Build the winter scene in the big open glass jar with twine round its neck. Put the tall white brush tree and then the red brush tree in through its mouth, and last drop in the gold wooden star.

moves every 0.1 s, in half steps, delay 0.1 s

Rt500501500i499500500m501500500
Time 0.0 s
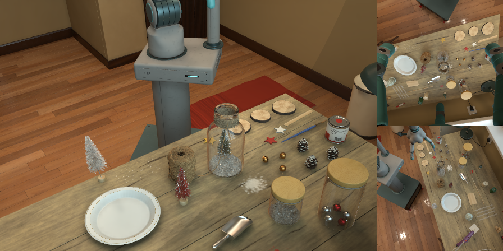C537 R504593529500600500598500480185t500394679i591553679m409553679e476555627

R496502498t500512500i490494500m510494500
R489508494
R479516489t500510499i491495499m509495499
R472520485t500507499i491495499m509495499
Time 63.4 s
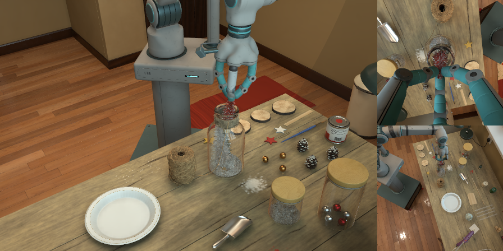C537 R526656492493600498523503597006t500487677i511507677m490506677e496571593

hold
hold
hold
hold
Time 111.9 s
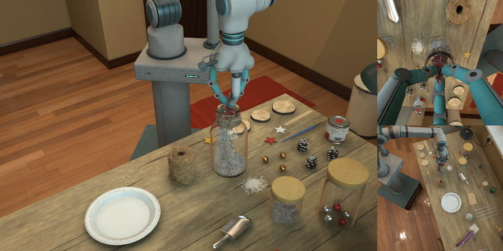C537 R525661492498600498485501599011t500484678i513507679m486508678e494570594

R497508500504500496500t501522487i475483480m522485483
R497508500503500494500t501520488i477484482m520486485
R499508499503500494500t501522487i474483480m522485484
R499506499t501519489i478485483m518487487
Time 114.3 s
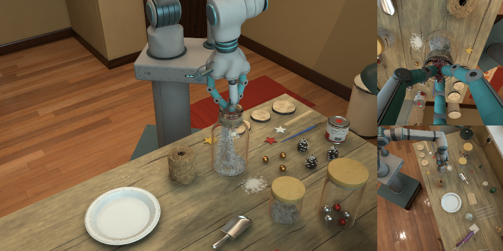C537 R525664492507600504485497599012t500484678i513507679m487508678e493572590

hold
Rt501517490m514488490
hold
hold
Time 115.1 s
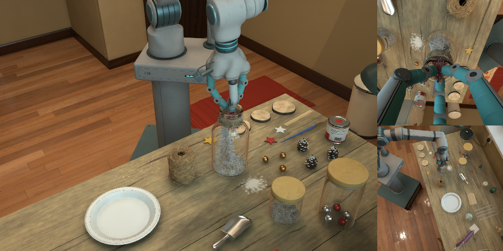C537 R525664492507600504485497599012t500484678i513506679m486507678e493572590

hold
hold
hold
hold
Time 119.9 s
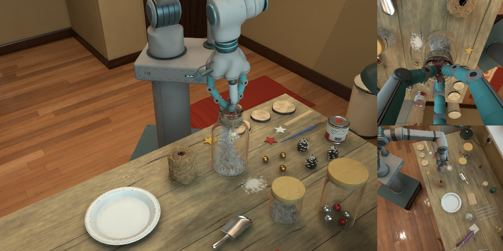C537 R525664492507600504485497599012t500484678i513507679m486508678e493572590

Rt501518489
Rt501518489
Rt501518489
Rt501518489
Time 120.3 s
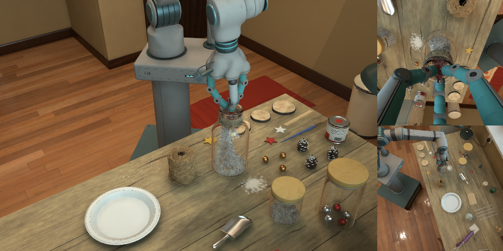C537 R525664492507600504485497599012t500484678i513507679m486508678e493572590

Rt501518490
Rt501518490
Rt501518490
Rt501518489
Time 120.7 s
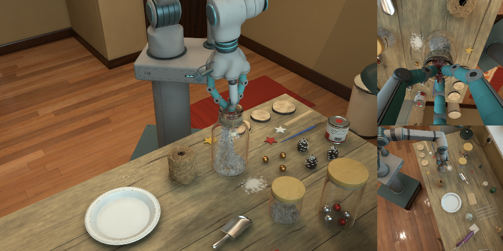C537 R525664492507600504485497599012t500484678i513507679m486508678e493572590

Rt501518489
Rt501518489
Rt501518490
Rt501518490m514489491
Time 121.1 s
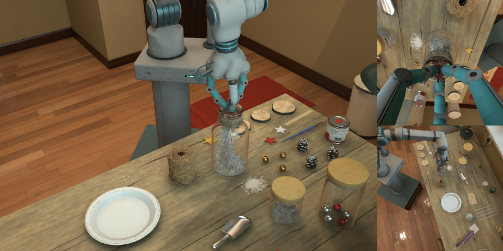C537 R525664492507600504485497599012t500484678i513507679m486508678e493572590

Rt501518490
Rt501518490
Rt501518489
Rt501518489
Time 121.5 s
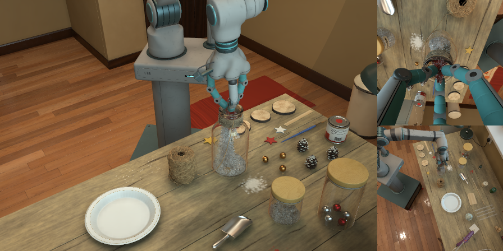C537 R525664492507600504485497599012t500484678i513507679m486508678e493572590

Rt501518489
Rt501518489
Rt501518490
Rt501518490
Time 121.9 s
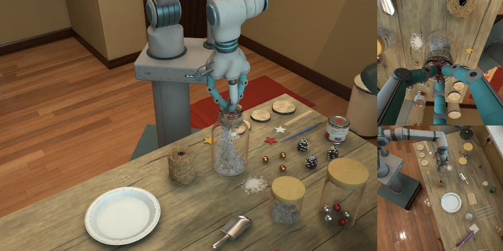C537 R525664492507600504485497599012t500484678i513507679m486508678e493572590

Rt501518490
Rt501518489
Rt501518489
R500500500497502500500t501518489
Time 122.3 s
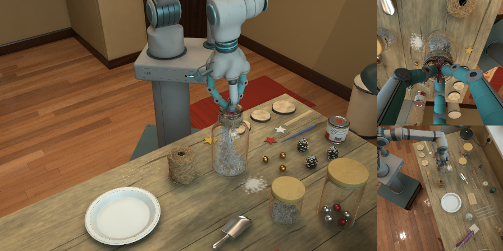C537 R525664492507600504485497599012t500484678i513507679m486508678e493572590

R500500500496506498500t501518490
R503500500494508497500t501518490
R503500500494510497500t501518490
R503498500496508498500t501518489
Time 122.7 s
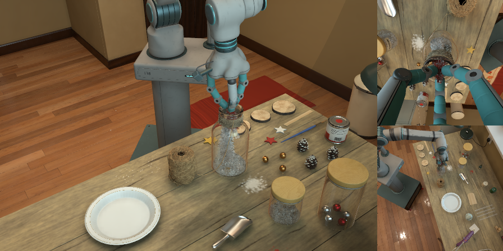C537 R525665492508600502488499599012t500484678i513507679m486508678e492571592

Rt501518489
Rt501518489
Rt501518489
Rt501518489
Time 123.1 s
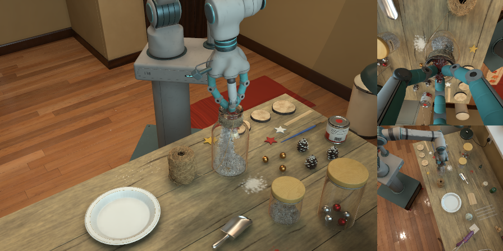C537 R526665492509600500492501600012t500484678i513507679m486508678e492570593

Rt501518489
Rt501518489
Rt501518489
Rt501518489
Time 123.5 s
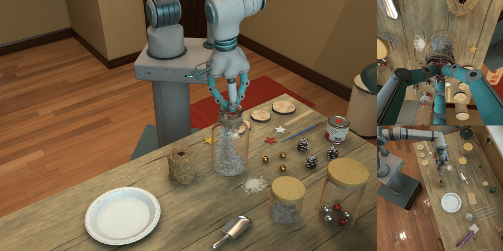C537 R526665492509600500492501600012t500484678i513507679m486508678e492570593

Rt501510495i489492493m508494495
Rt500501500i499499500m501499500
Rt500498500i502501500m498501500
Rt500496500i503502500m497502500
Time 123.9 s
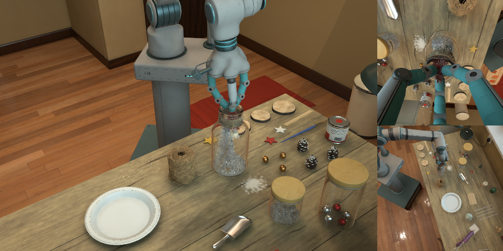C537 R526664492509600500492501600013t500483679i513507679m486508678e492570593

hold
hold
Ri503502500m499501500
Rm499501500
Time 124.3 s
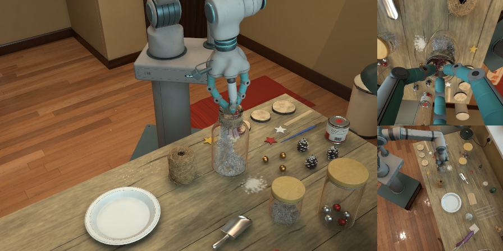C537 R526664492509600499492501600020t500479679i516509679m483510678e492570593

Ri502502500
Rm499501501
hold
hold
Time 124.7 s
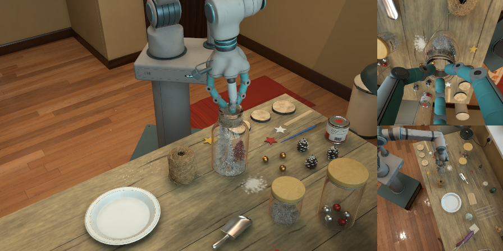C537 R526664492509600499492501600023t500479679i519511679m482511679e492570593

Rt500499500
hold
hold
hold
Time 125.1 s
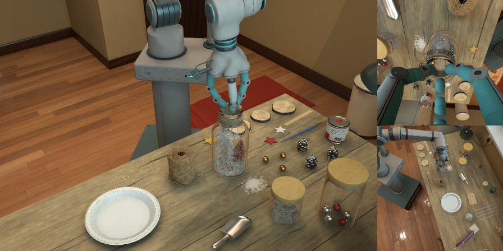C537 R526664492509600499492501600024t500478679i519511679m481511679e492570593

hold
hold
hold
hold
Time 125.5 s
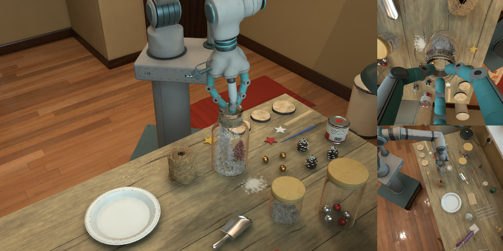C537 R526664492509600499492501600024t500478679i519511679m481511679e492570593

hold
hold
hold
hold
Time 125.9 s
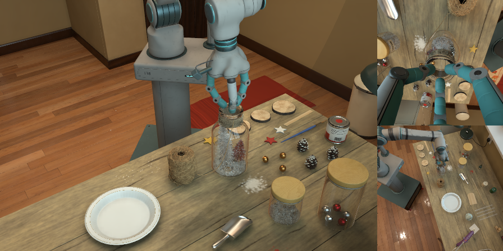C537 R526664492509600499492501600024t500478679i519511679m481511679e492570593

hold
hold
R496482507t500492501i507504500m493504500
R489466521t500487501i511507500m489506500
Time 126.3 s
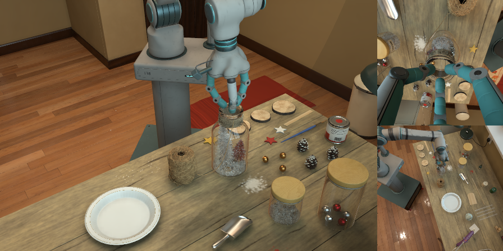C537 R526664492509600499492501600024t500478679i519511679m481511679e492570593

R479464547499504501500t500489500
R470474567500508503500
R470484567501508504500i503501500
R474494557503506503500
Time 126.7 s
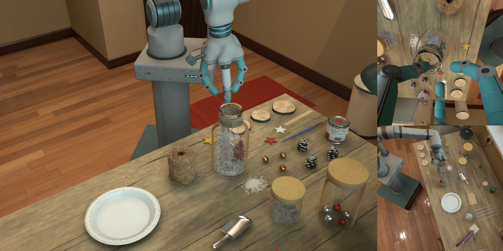C537 R521658501508600498495502600048t500466679i529517679m471517679e487564603

R480500546503506503500
R483504538503506503500
R480520543501506504500
R476538553501510504500
